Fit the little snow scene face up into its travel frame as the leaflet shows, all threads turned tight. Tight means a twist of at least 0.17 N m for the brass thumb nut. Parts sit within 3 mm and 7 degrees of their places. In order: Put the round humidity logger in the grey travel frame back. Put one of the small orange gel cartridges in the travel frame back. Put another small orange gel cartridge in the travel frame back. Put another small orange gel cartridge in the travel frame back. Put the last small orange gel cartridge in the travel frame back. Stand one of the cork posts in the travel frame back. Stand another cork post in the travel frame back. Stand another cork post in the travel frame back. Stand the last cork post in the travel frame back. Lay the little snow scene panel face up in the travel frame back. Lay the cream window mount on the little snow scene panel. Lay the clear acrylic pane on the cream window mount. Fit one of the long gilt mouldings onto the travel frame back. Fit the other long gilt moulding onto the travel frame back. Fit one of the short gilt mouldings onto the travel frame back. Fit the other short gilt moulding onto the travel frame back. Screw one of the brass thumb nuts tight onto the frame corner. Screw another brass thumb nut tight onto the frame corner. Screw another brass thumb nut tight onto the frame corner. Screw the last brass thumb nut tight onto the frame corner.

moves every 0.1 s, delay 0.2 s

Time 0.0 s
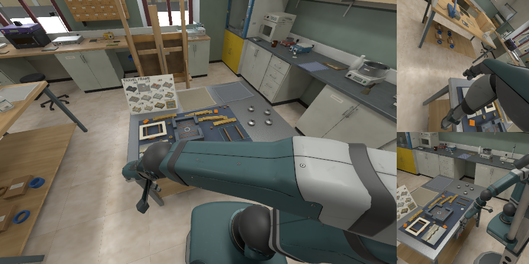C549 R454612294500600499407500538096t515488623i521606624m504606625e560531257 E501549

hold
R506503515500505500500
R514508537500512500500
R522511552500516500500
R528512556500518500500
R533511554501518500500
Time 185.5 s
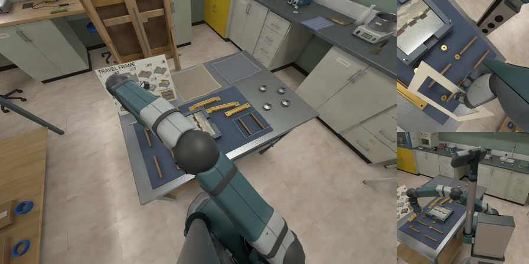C561 R435635350473580553536560429000t516538623i517551624m507545563e500569279 E544561

R508489501500508500500
R516481503500517500500
R524487504501524501500
R527499505500528500500
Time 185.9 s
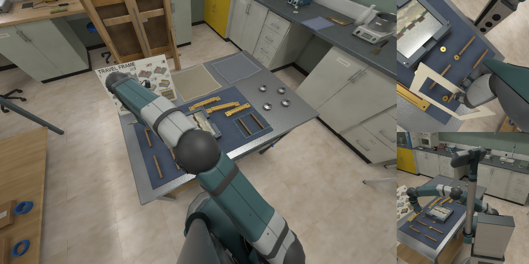C561 R440630351482580557524560424000t516538623i517551624m507545563e502567279 E544561

R528505506500530500500
R528507507500530500500
R529506506500530500500
R528505506500530500500
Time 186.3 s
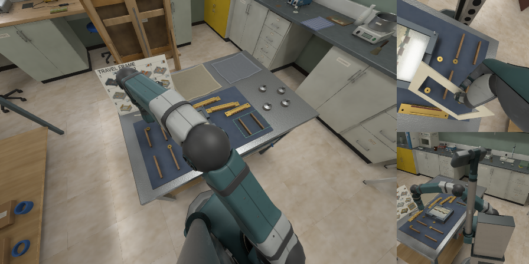C561 R453633354508580560489560421000t516538623i517551624m507545563e507562279 E544561

R527506507500530500500
R527506508500531500500
R528505507500531500500
R528505507500530500500
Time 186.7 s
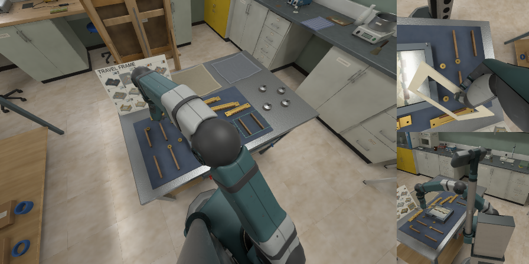C561 R466635356534580550455560434000t516538623i517551624m507545563e511560281 E544561

R528505508500530500500
R527506508500531500500
R527506508500530500500
R527508508500529500500
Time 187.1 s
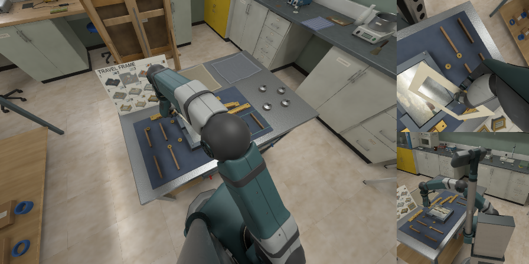C561 R477637359550580533433560457000t516538623i517551624m507545563e516559284 E544561

R522516507500524500500
R515523504500517500500
R508517502500509500500
R502506500
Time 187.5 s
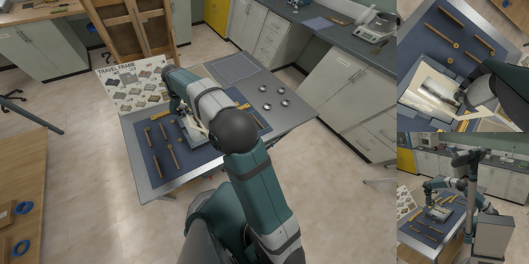C561 R487645361559580512422560484000t516538623i517551624m507545563e520560288 E544561

hold
hold
R500502500
R500503500
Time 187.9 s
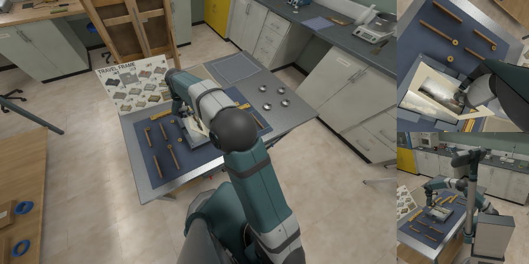C561 R487646361559580512422560485000t516538623i517551624m507545563e520561288 E544561

R500504499
R500505499
R500505500
R501504500500499500500
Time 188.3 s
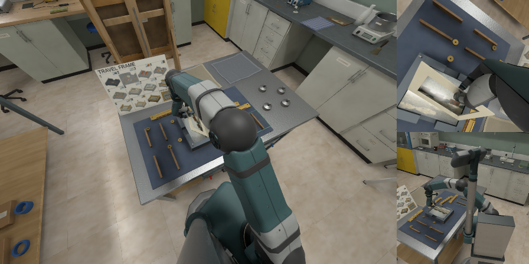C561 R487647361559580512422560485000t516538623i517551624m507545563e520561288 E544561

R504502499500496500500t502508498
R507500497500493500500
R509500496500492500500
R509500496500492500500
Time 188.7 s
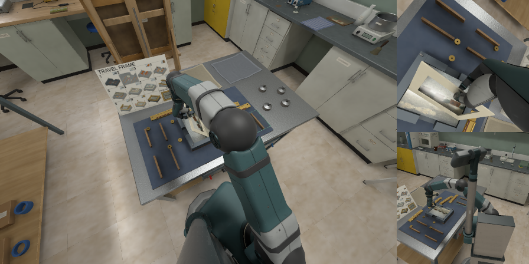C561 R489649360558580516423560479000t516538623i517552624m507545563e520560288 E544561

R509500497500491500500
R509500498500492500500
R506499498500495500500
hold
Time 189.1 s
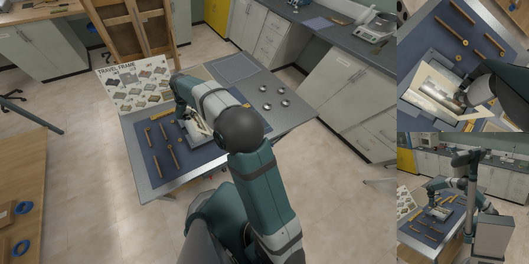C561 R493649359556580523426560470000t516538623i517552624m507545563e522557286 E544561

hold
hold
R495505497500499500500
R490511493500498500500
R488514492500498500500
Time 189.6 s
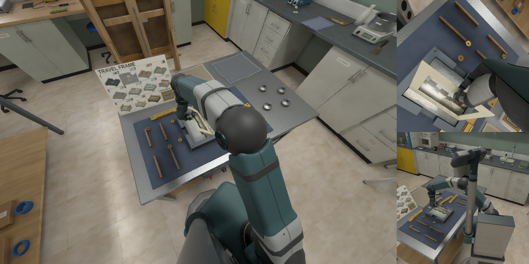C561 R493649359555580523426560470000t516538623i517552624m507545563e522557286 E544561

R488515493t501506498i500495499
R488516494500499500500t500502499i500498499
R489517494t500499500i500501499
R491517495t500497500i500503499
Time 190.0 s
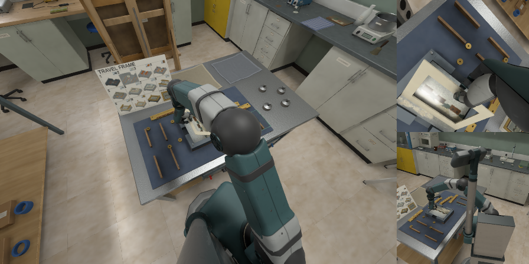C561 R487655356555580524427560468000t516538623i516553625m507545563e519559286 E544561

R493517496t500495500i499504500
R495516497t500487501i499514501m500499505
R496516498t500490501m500499504
R498514499m500499507
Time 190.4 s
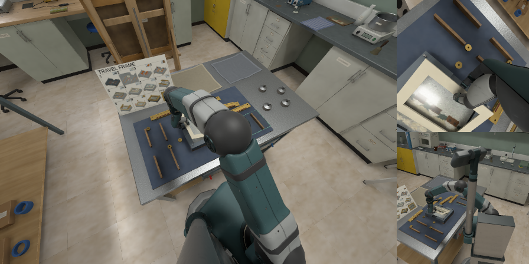C561 R484663354555580525427560467005t516532624i516559625m507544564e516563287 E544561

R499512499t499499500
R500510499m499501504
R501508500m500500502
Rm500500502
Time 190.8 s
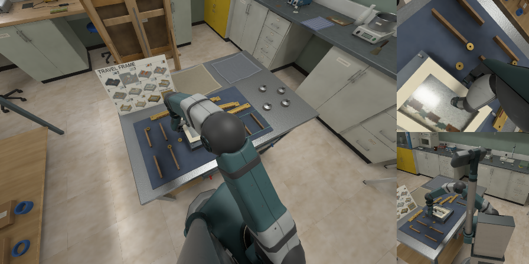C561 R483669354555580525427560468015t515526624i515569625m506544571e515565289 E544561

R501501500m500500502
Rm500500502
hold
R500501500
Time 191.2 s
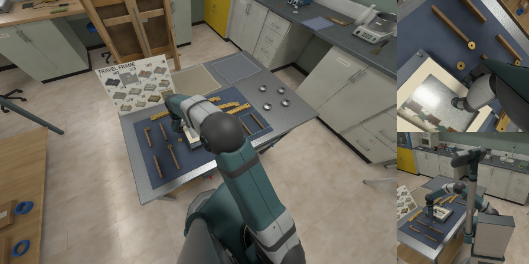C561 R483670354555580525427560468015t515526624i516569625m507543574e515566289 E544561

R501505500500498500500
R500509499500496500500
R494507495
R488501493
R491494495
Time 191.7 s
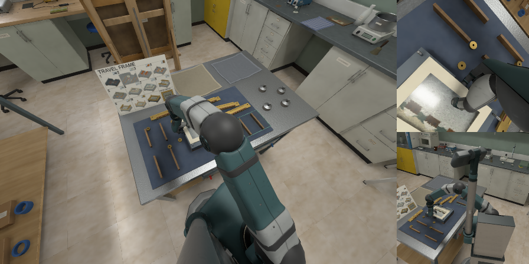C561 R483673353554580526428560465015t515526624i516569625m507543574e514567289 E544561

R499492500
R508494504
R512498506
R512500505
